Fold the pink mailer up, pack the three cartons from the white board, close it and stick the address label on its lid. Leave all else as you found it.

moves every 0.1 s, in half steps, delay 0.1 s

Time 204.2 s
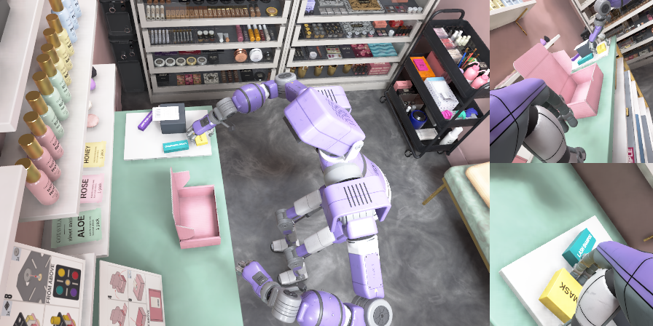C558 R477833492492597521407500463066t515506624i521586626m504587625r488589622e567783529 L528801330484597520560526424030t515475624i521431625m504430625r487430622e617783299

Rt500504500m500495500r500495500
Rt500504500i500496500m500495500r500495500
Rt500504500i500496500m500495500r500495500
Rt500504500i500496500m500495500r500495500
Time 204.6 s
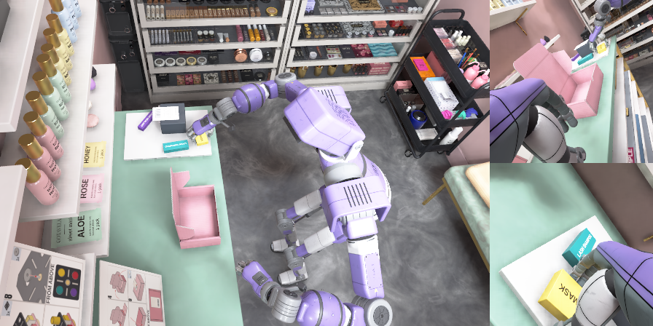C558 R477833492492597521407500463057t515510624i521582626m504582625r488583622e567783529 L528801330484597520560526424030t515475624i521431625m504430625r487430622e617783299

Rt500504500i500495500m500495500r500495500
Rt500504500i500495500m500495500r500495500
Rt500499500i500494500m500500499r500495500
Rt500504499i500498499m500499499r500495500
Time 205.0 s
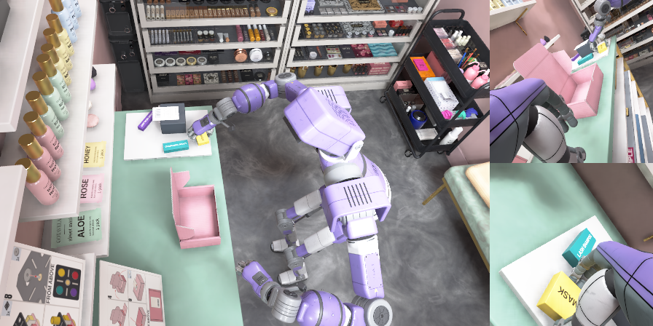C558 R477833492492597521407500463049t515513624i521577626m504577626r488577622e567783529 L528801330484597520560526424030t515475624i521431625m504430625r487430622e617783299

Rt501510499i500497499m500499499
Rt501515499i500496499m500497500r500498500
Rt500513499
Rt500513499i500493499m500496500
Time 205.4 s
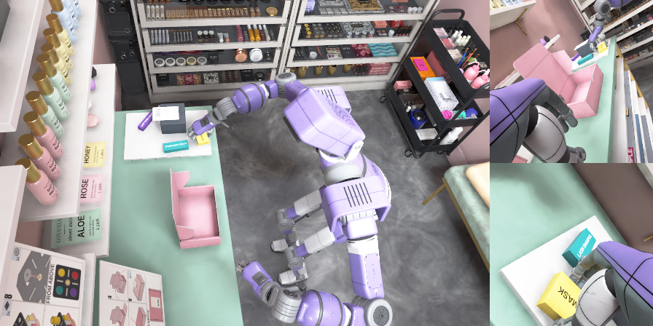C558 R477833492492597521407500463048t516514624i521577625m504576625r487575622e567783529 L528801330484597520560526424030t515475624i521431625m504430625r487430622e617783299

Rr500497499
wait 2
R500476500
R500452500
R500434500
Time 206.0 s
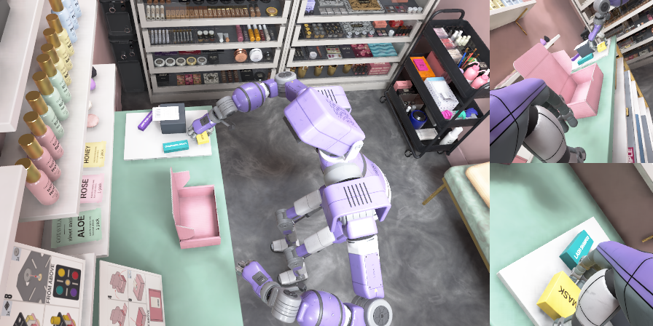C558 R477830492492597521407500463047t516514625i521576625m504576625r487574622e567782530 L528801330484597520560525424030t515475624i521431625m504430625r487430622e617783299

R501424502
R514414504t499512498m500496499r500498500
R527416499500496500500
R529450462500474500500
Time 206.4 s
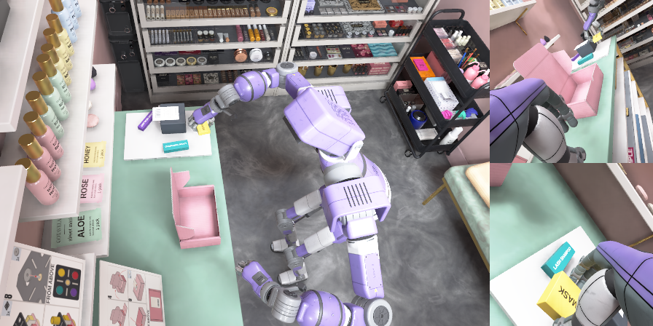C558 R479812492492597521407500463047t516514624i521576625m504576625r487575622e566772534 L528801330484597520560526424030t515475624i521431625m504430625r487430622e617783299

R527484425500450500500
R525500409500440500500
R524504404499438498500
R522504406499438498500
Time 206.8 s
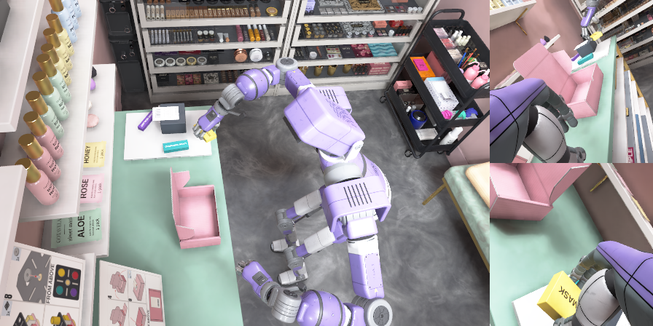C558 R484809476485597517427501432047t515514624i521576625m504576625r487575622e565767535 L528801330484597520560525424030t515475624i521431625m504430625r487430622e617783299

R522502406498438501500
R523502407498438501500
R523504407499438498500
R522502406499438498500
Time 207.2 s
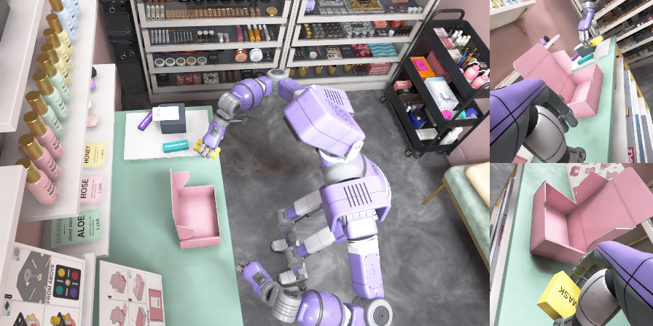C558 R489809455479597508466500406047t515514624i521576625m504576625r487575622e556777528 L528801330484597520560525424030t515475624i521431625m504430625r487430622e617783299

R522502409500440500500t498512499r501497499
R523502407500438500500
R521502414500444500500
R513502446500464500500
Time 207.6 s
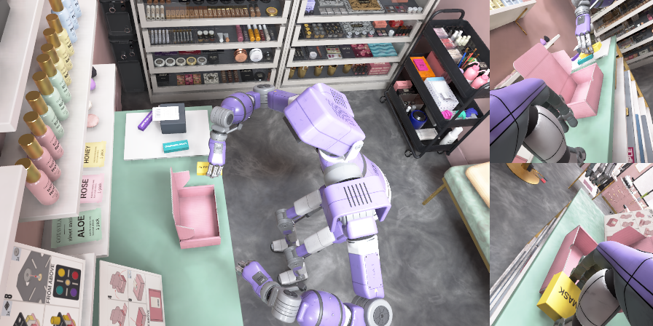C558 R494810434478597498512501401047t514514624i521576625m504575625r488574622e543786515 L528801330484597520560525424030t515475624i521431625m504430625r487430622e617783299

R503500482
Ri500495500r500498500
R500500503
hold
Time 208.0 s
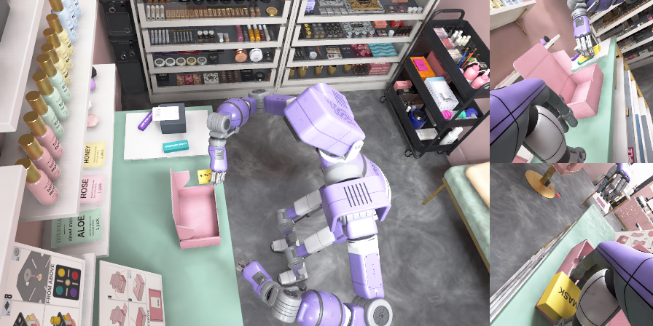C558 R495810430478597496522501403047t514514624i521576626m504576625r488575622e538788509 L528801330484597520560525424030t515475624i521431625m504430625r487430622e617783299

hold
R489506460
R476512422
R467516411t501513499i500494499
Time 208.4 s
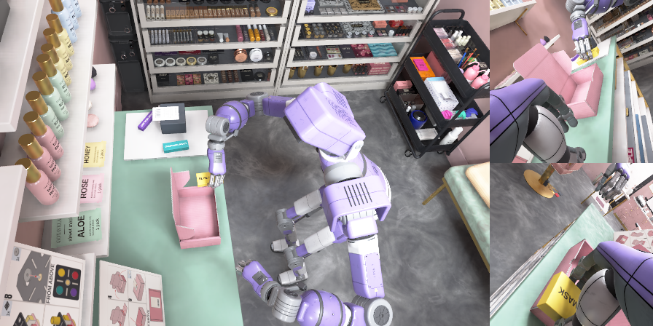C558 R493811424478597495522500403047t514514624i521576626m504576625r488575622e537789506 L528801330484597520560525424030t515475624i521431625m504430625r487430622e617783299

R462520423
R451524439498500501500
R445530457
R463548476
